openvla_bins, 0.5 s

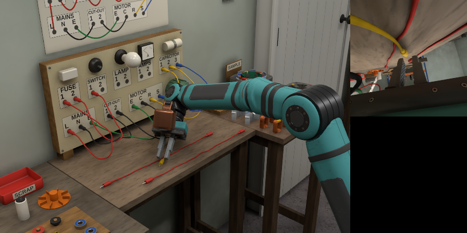R -39 127 1399, -24 87 -44, 95 11 -30, 16. Base. Camera 723, -3 -91 -41

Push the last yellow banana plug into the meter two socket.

129 133 132 127 127 127 37 128 128 128
